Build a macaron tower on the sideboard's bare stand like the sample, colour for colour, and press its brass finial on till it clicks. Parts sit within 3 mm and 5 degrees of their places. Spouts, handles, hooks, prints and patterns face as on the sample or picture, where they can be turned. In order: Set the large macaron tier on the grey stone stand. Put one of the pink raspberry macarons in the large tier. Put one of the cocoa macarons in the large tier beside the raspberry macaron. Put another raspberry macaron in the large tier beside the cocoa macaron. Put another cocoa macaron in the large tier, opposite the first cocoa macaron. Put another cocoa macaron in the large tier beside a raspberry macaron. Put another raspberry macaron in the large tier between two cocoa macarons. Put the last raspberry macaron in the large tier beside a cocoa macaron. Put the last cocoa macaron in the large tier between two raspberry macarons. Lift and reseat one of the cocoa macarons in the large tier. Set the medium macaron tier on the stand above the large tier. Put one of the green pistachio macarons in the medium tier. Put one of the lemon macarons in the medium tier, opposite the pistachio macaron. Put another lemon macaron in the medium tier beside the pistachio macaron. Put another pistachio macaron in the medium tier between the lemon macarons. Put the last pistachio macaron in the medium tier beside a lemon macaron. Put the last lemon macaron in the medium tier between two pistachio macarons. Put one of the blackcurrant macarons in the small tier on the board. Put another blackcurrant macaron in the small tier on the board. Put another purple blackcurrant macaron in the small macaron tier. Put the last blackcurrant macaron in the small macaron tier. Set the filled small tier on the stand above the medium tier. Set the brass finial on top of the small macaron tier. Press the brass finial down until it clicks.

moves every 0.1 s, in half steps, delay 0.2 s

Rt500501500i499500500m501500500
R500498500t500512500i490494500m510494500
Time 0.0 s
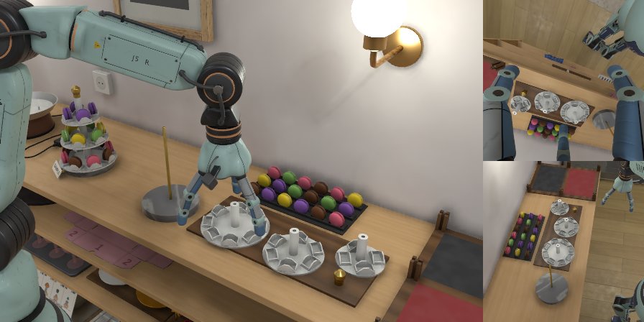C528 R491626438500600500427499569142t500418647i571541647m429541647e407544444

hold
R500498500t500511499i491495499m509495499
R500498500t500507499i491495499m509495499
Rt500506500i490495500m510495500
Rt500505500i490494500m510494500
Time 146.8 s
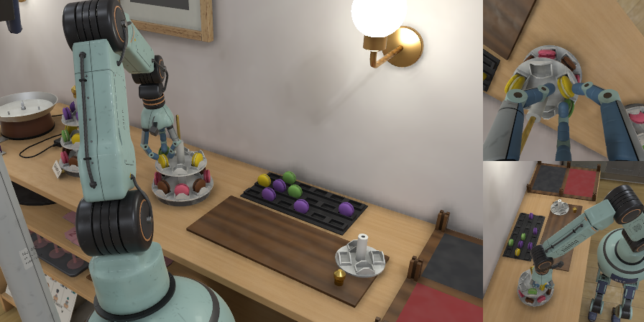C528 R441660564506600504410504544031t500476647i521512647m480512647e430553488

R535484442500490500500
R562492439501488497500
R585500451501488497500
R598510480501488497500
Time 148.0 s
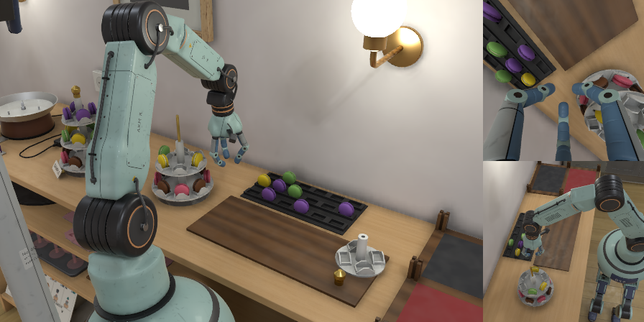C528 R491665560507599508403505523031t500476647i521512646m480512647e448555491

R598536542501490497500
R599536543503490497500
R599534543503490497500
R591532540504490498500
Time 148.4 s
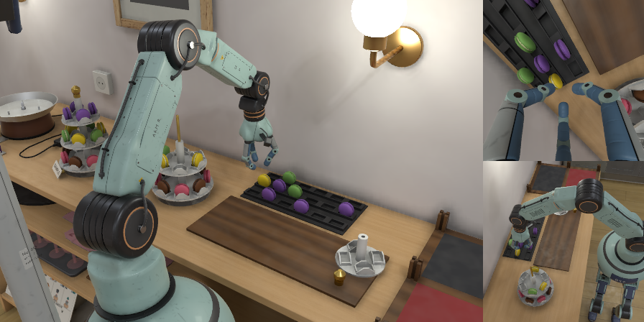C528 R512673570507599509401505516031t500476647i521512646m480512647e462566502

R580530536504490498500
R558522526
R536514517501496497500
R515506509
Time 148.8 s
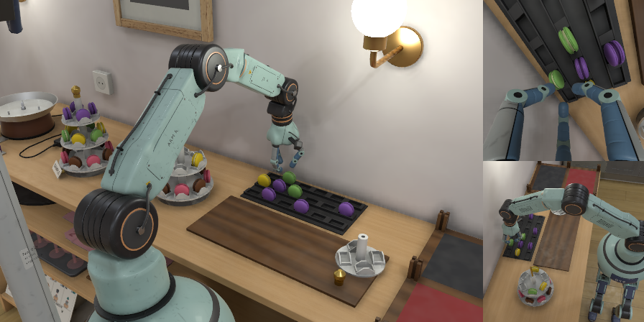C528 R532680578507599511401506508031t500476647i521512646m480512647e478583510

R503502503
hold
hold
R500506500t500497500i502501500m497502500
R500514500
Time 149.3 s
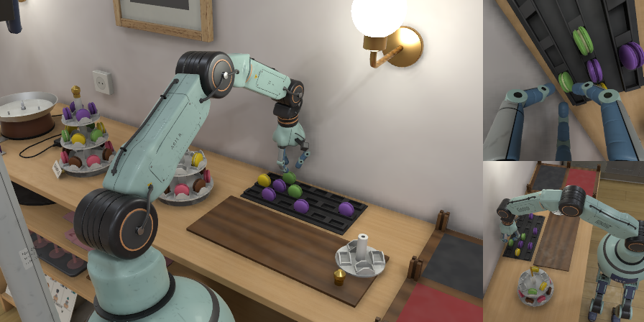C528 R534681580508599511400507507031t500476647i521512646m480512647e479585511

R500526500
R501532502
R500528500
R500518500
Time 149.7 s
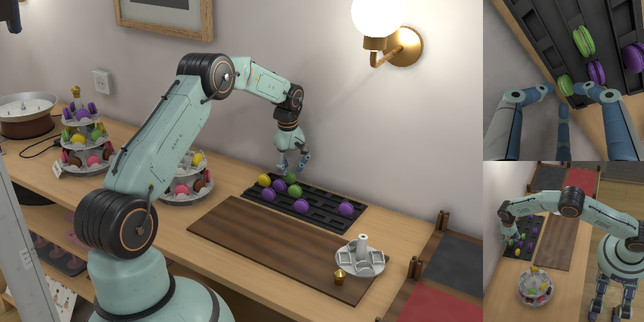C528 R534685580508599511401507507037t500473647i523513646m477513647e479586511

R500508500
R498502501
hold
R500500500
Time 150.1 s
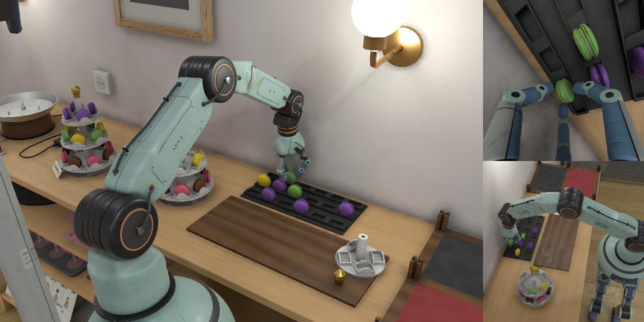C528 R534688580508599511401507507037t500473647i523513647m477513647e480588512

Rt500506500i496498500m505497500
hold
Rt500506500i496498500
Rt500506500i496497500m505497500
Rt500506500i496497500m505497500
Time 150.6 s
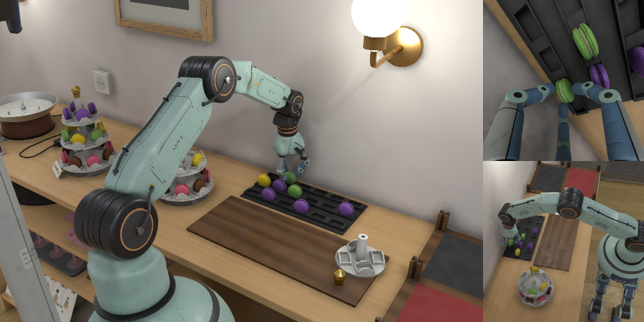C528 R534689580508599511401507507030t500477647i520512647m480512647e480588512

Rt500506499i496497500m505497500
Rt500503499i498499499m503498499
Rt500504497i495497497m505497497
R500500500
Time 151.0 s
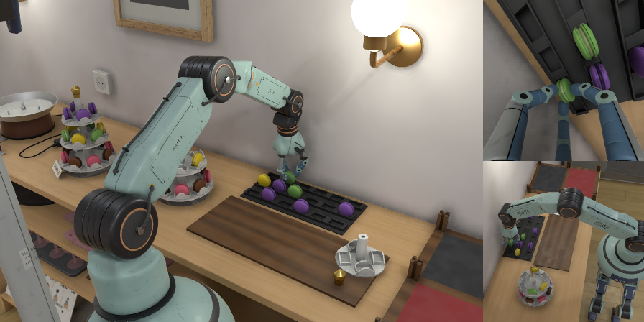C528 R534688580508599511401507507023t500482648i518510647m483510648e480588512

R500488500t500504498
R497472499500498500500
R487464495500494500500
R470462487500490500500
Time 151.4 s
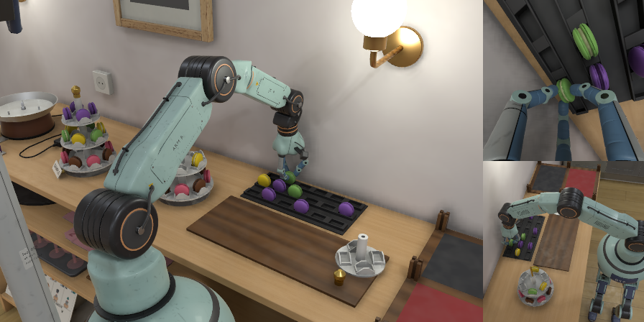C528 R534687580508599511400507507022t500482647i517510646m484509647e479586512

R444456477500486500500
R420452468500480500500
R407454463498478501500
R406458461498478501500
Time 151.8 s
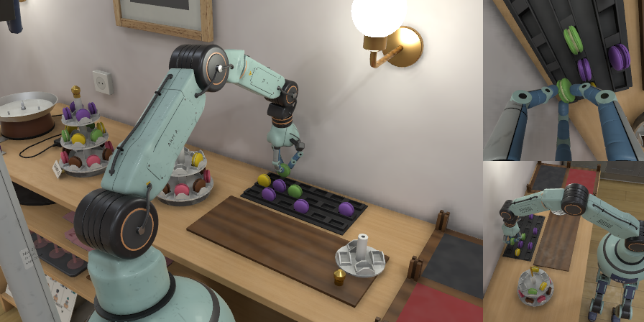C528 R528679577507599512400507500022t500482647i517510646m484509647e474578508

R404460462499478503500
R401460461497476503500
R401462461496476502500
R401462461498478501500
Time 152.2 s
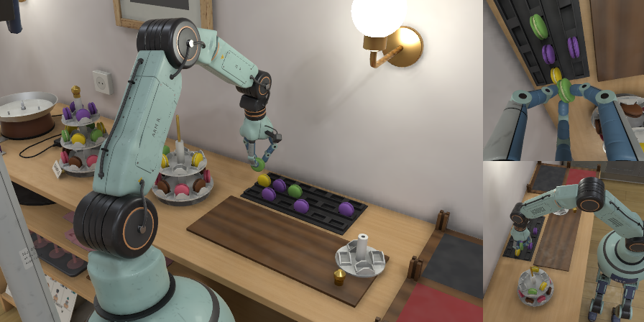C528 R504668567504599513402507481022t500482647i517510646m484509647e457560497

R402460463498478501500
R400460464498476501500
R397464472498476501500
R397470481496478502500
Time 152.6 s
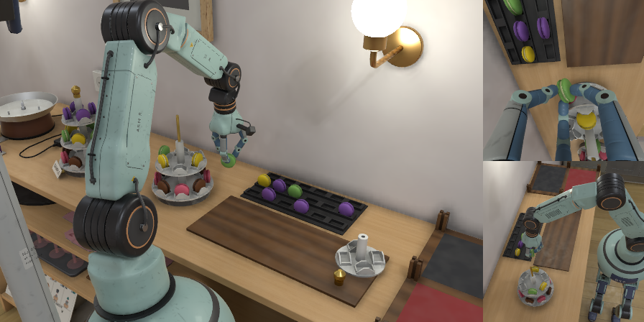C528 R485661560503599513406507467022t500482647i517510646m484509647e447553488

R400482497496480502500
R408492511499480503500
R432498515499486503500
R459500512499492503500
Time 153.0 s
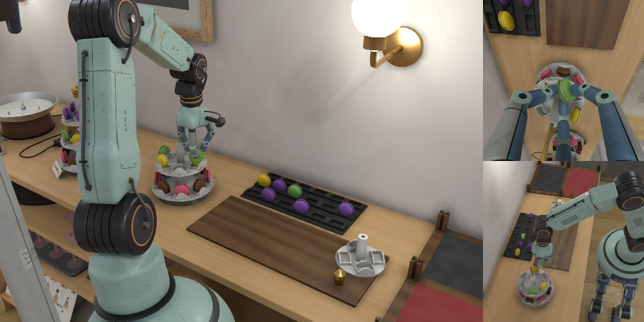C528 R463655555501599512413507452022t500482647i517510646m484509647e436548478

R481500506
R495500502500498500500
hold
hold
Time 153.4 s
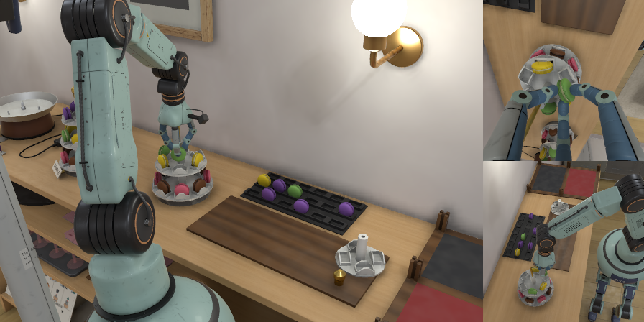C528 R453654558499599511416505445022t500482647i517510646m484509647e434548478

R503508501501500502500m505499498
R503520501
R501532502502500499500
R499538503
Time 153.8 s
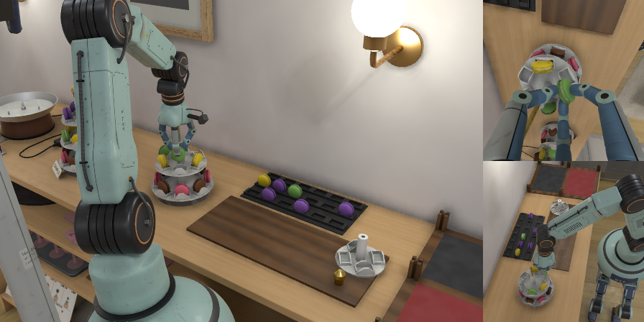C528 R453655558499599511417505445022t500482647i517510646m484509647e434548478

R501534502
R500524500
R500512500
R500504500
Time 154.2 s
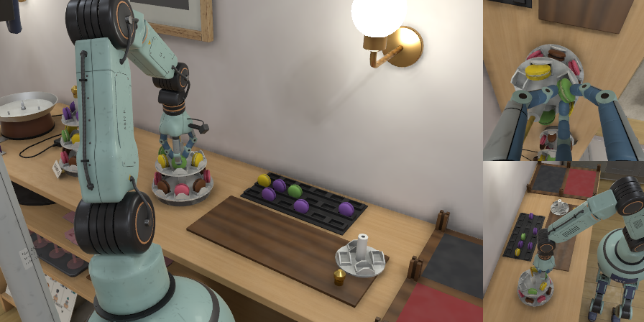C528 R453663558499599512417506445022t500482647i518510646m484510647e435550483

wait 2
Rt500502499i498499499m502499499
Rt500499500i499500500m501500500
Rt500498500i502501500m498501500
Rt500496500i504502500m496502500
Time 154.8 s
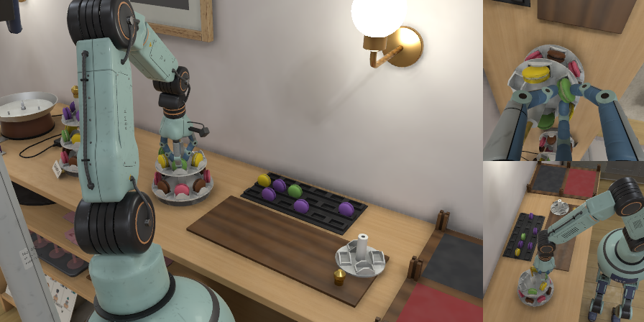C528 R453664558499599512417506445022t500482647i518510647m484510647e435550483

Rt500496500
Rt500496500i502501500
Ri499500500
hold
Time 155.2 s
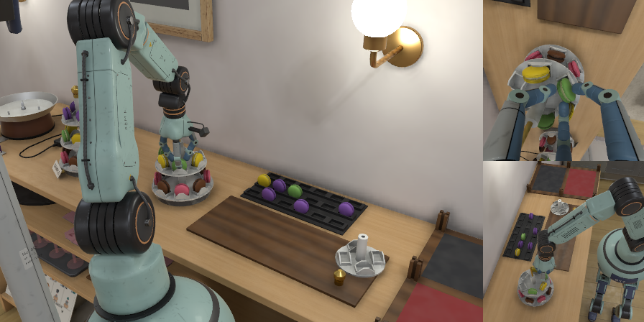C528 R453664558499599512417506445030t500478647i521512647m481512647e435550483

R500492500i499500500
R500480500
R502472499500502500500
R506468499498508501500
R521472497498518501500
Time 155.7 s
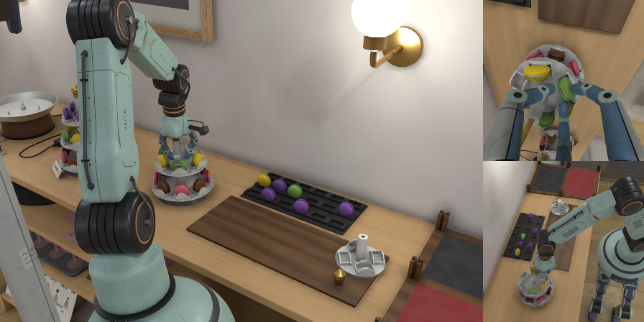C528 R453662558499599512417506445031t500476647i520512647m480512647e434549482

R541484495496530502500
R558494493495536502500
R568500491495536502500
R569502493496536502500
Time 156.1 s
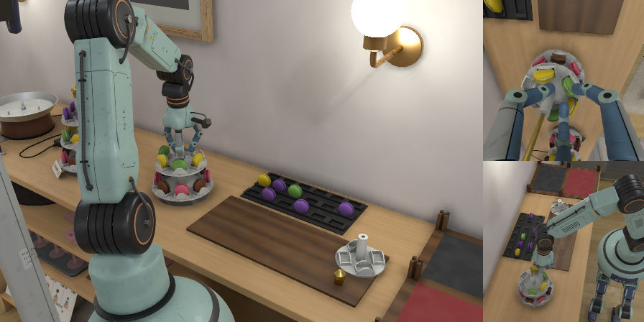C528 R458656557500599511410505456031t500476647i520512647m480512647e435549480

R567506494496538502500
R567512494495538502500
R566516496495536502500
R566520501496536502500
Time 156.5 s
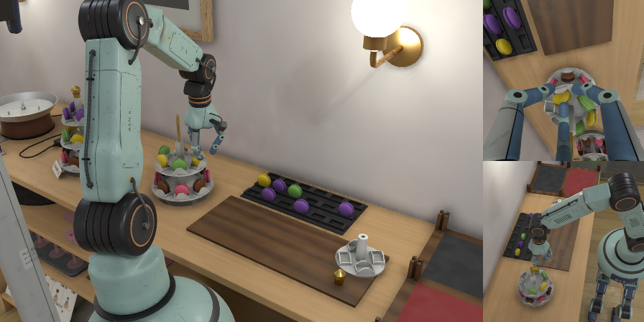C528 R473657556500600507401502483031t500476647i520512647m480512647e441550483

R567524503496536502500
R566526501497536503500
R566526501497536503500
R567526503497538503500
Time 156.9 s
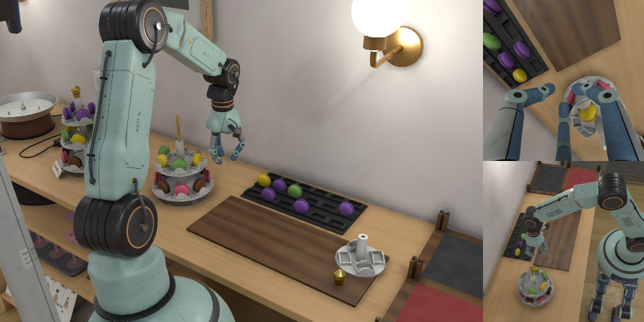C528 R487661556500600504401499511031t500476647i520512647m480512647e449554489

R567526503499536503500
R567526503499536503500
R567524503499538503500
R567526503500538504500
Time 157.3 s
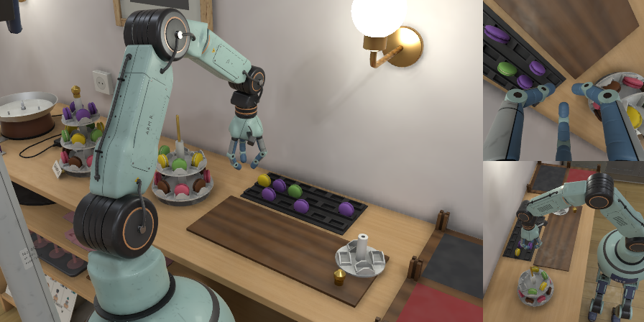C528 R502667556497600502407497538031t500476647i520512647m480512647e459559495

R567526503500536504500
R568528505500536504500
R566528505500538504500
R566530505500538504500
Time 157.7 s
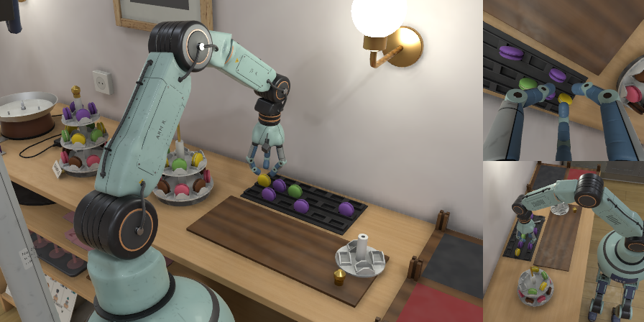C528 R516672557494600502422494562031t500476647i520512647m480512647e469567499

R563528504502536504500
R557524505501532502500
R543518503501522502500
R523512503501512502500
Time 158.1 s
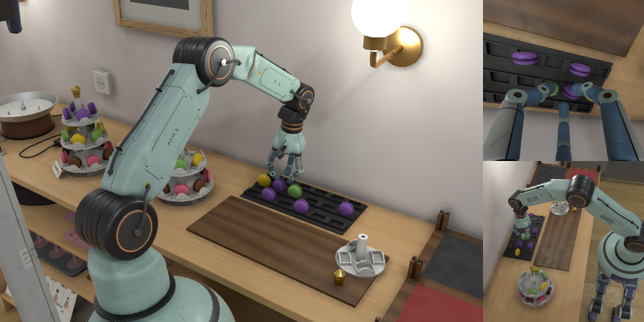C528 R530679558491600504443492581031t500476647i520512647m480512647e481576502

R509504500502506499500
hold
hold
hold
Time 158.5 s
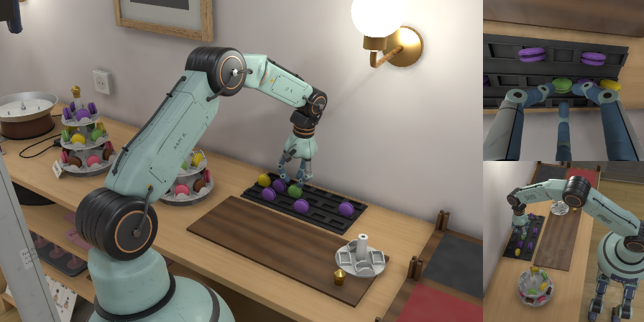C528 R537681559491599505453491588031t500476647i520512647m480512647e485580503

R500506500t500497500i503501500m497501500
R500514500
R498526501
R498532501
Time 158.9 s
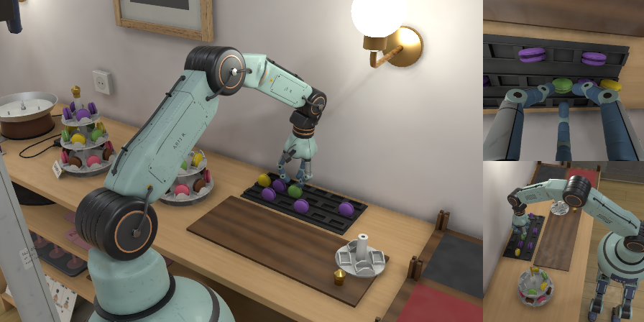C528 R537682559491599506453491588032t500476647i521512647m479512647e485580503

R501528502
R500518500
hold
R500502500
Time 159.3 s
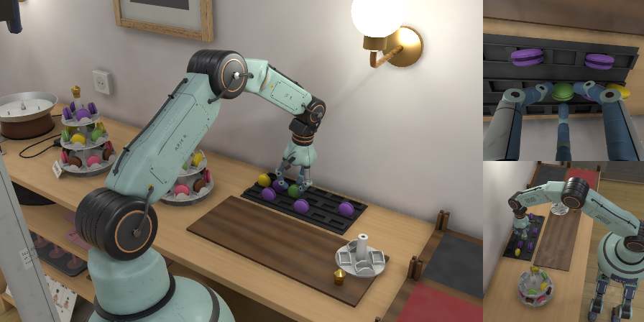C528 R536688559491599505452491587037t500473647i523513647m477513647e486582504

hold
hold
Rt500506500i496498500m505497500
hold
Rt500506500i496498500m505497500
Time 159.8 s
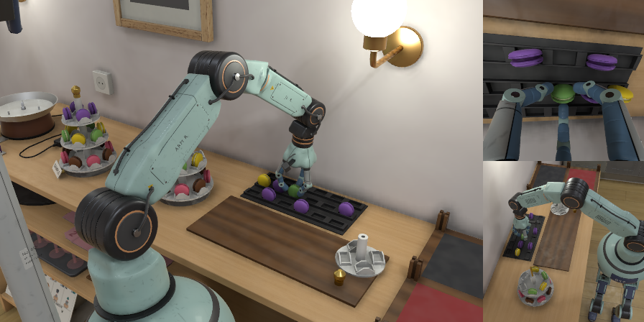C528 R536689559491599505452491587036t500474647i523513647m478513647e486583504

Rt500506500i495498500m505497500
Rt500506500i496498500m505497500
Rt500501499i496497500m501499499
Rt500503498i498499499m504498498
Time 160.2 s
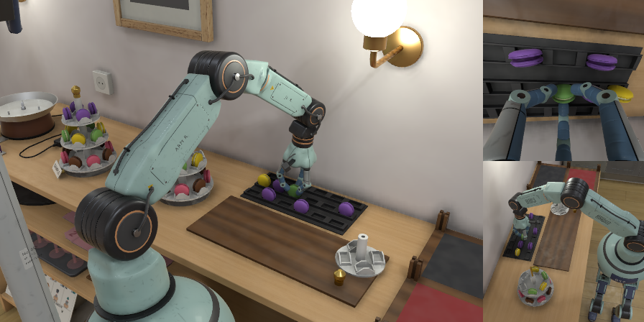C528 R536689559491599505452491588025t500481647i518511647m482510647e486583504

Rt500505498i496497498m506496497
R500500500
R500488500i496498498
R497474499
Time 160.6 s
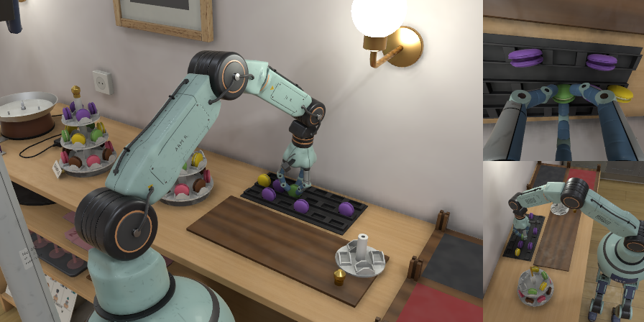C528 R536689559491599505452491588023t500481647i517510647m483510647e486583504

R489456500497504497500i495499498
R475442503495508494500
R446442511492512493500
R421448520491514489500
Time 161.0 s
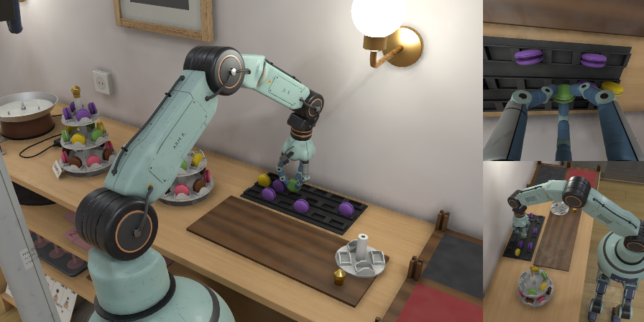C528 R534680559493600504455494589022t500482647i517510647m483510647e482577503

R411456527491514489500
R408458530489514490500
R407460531489514490500
R407458531490514492500
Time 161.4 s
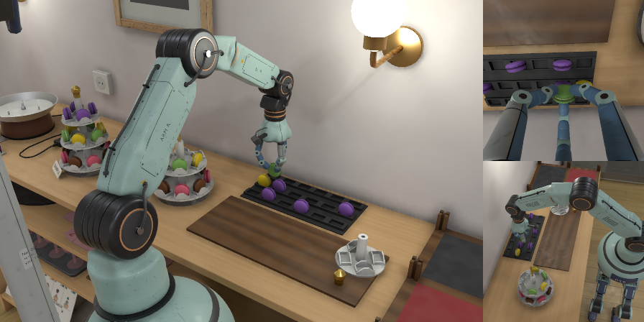C528 R516670564502600497465504593022t500482647i517510647m483510647e467569503

R407458531490514492500
R408460530490516492500
R408460530490516492500
R408462530488514492500
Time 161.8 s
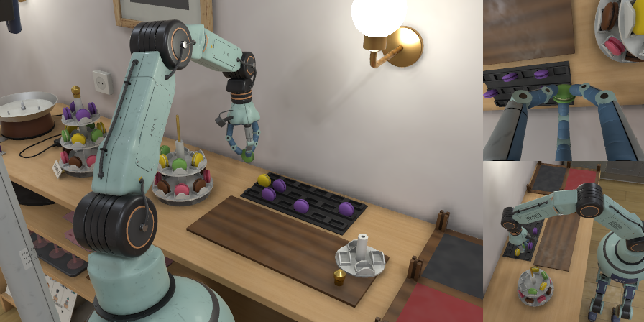C528 R498662569508599490474512596022t500482647i517510647m483510647e458567504

R407466531488514492500
R407474531488514492500
R414492528488514492500
R426506527489514494500
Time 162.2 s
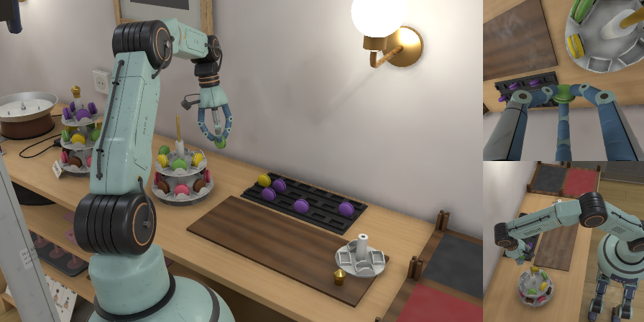C528 R478653576513597480486522597022t500482647i517510647m483510647e447568507

R445512520492510497500
R468512512496506500500
R486506504
hold
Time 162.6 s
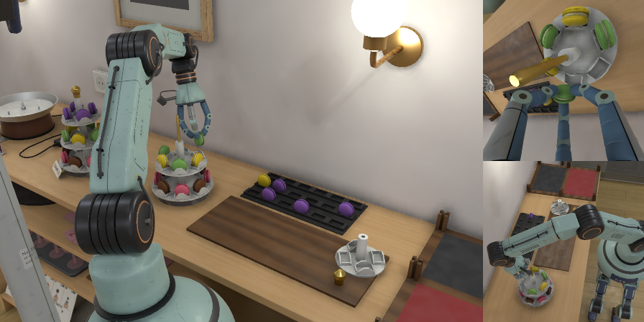C528 R463654580516595472495529596022t500482647i517510647m483510647e441574514

hold
hold
R500510500
R500520500
R500532500
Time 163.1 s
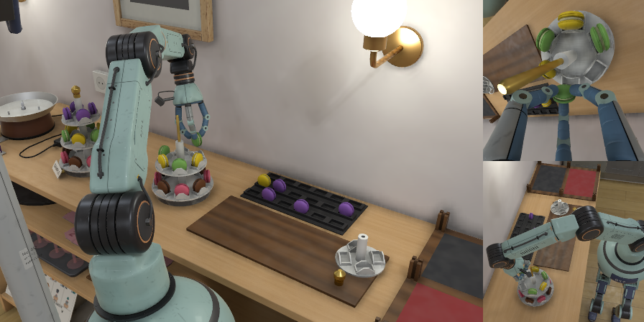C528 R462655581515595471496530595022t500482647i517510647m483510647e440575515

R500536500
R500534500
R500524500
R500514500
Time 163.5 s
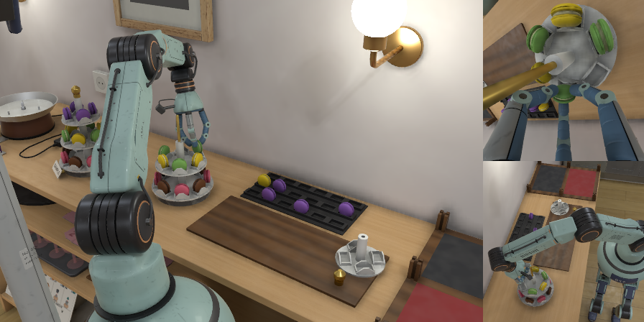C528 R462662581515595471496530595022t500482647i517510647m483510647e440577517

hold
hold
hold
Rt500502499i498499499m502498499
Rt500499500i499500500m501500500
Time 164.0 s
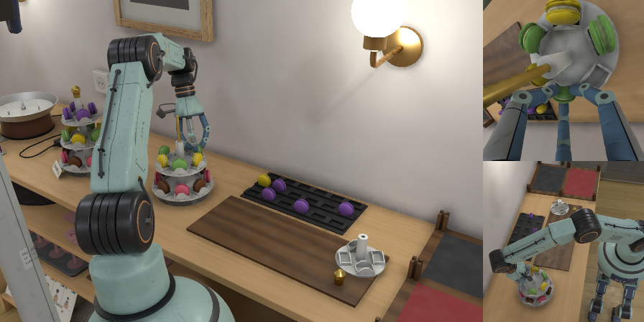C528 R462664581515595471496530595023t500482647i517510647m483510647e440578517

Rt500498500i502501500m498501500
Rt500496500i504502500m496502500
Rt500496500i504503500
Rt500496500i503502500
Ri501500500
Rm500500499
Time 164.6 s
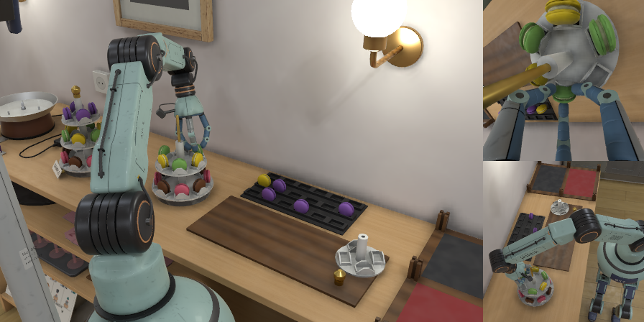C528 R462664581515595471496530595031t500477647i520512647m479512647e440578517

R500492500t500500499i499499500
R500480500
R502468499500506500500
R505456498502514499500
R513460501504524500500
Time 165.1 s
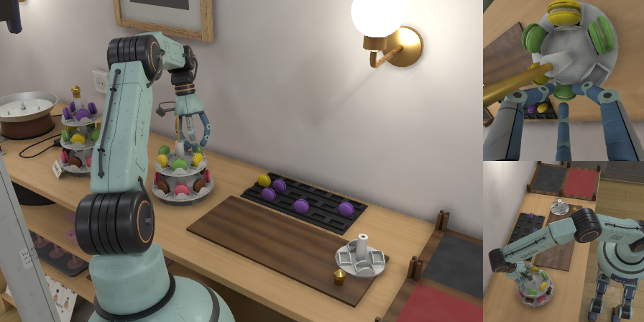C528 R462662581515595471496530595032t500476647i521512647m479512646e440577516

R522476499505532502500
R532496499505536502500
R538506496504536500500
R540514495504538500500
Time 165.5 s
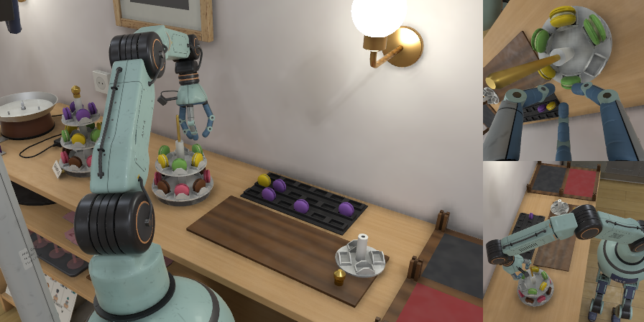C528 R465655581510595472512527596032t500476646i520512647m479512646e443576515

R541518495506538499500
R543522494506536499500
R543524494506536499500
R541524495506536499500
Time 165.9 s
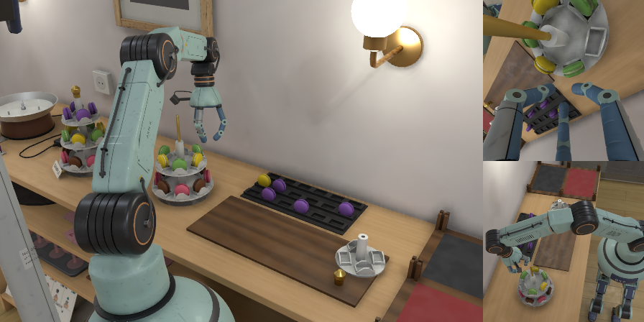C528 R473657580502597474538523589032t500476646i520512647m479512646e449576515

R541524495505538498500
R544524496507538497500
R541522495507536497500
R541524493505536496500
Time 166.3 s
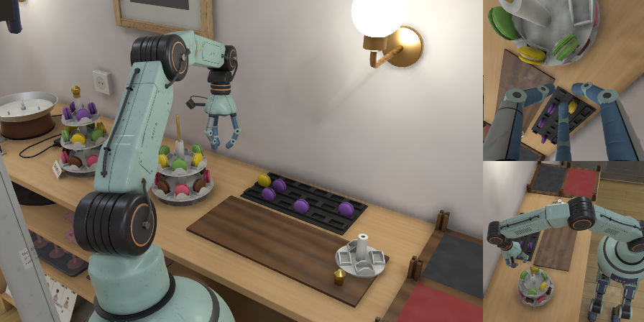C528 R482663579496598478563519576032t500476646i520512647m479512646e455577514

R541524495505536496500
R544524496505538496500
R543524494505538496500
R540524495505536496500
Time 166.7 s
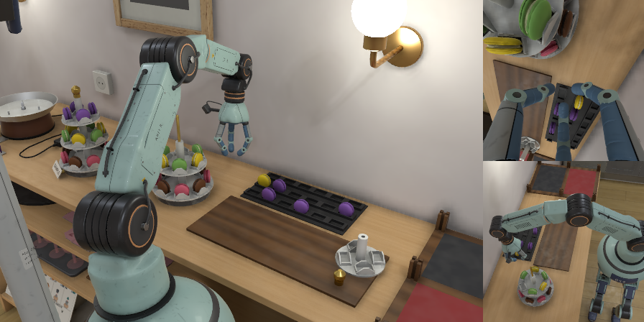C528 R491668578493598484581515556032t500476646i520512647m479512646e460578514

R541524495505536496500
R541524495504536494500
R541524495504536494500
R541524495502536495500
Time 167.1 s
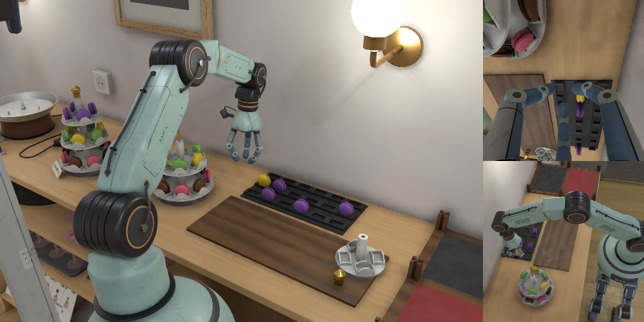C528 R501673577492599489594511531032t500476646i520512647m479512646e465579513

R540524495502536495500
R536522497502534495500
R529516496502526495500
R521510497500516496500
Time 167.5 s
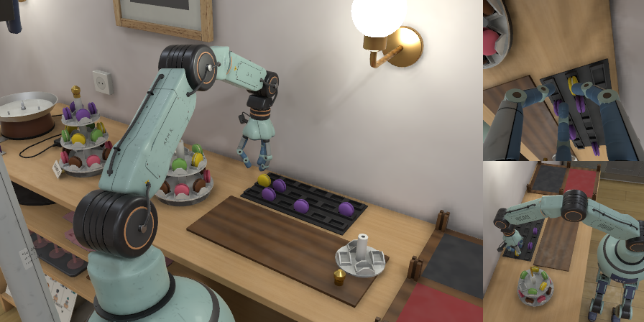C528 R511679576494600493600506501032t500476646i520512647m479512646e471582513

R508504499499508498500
hold
hold
hold
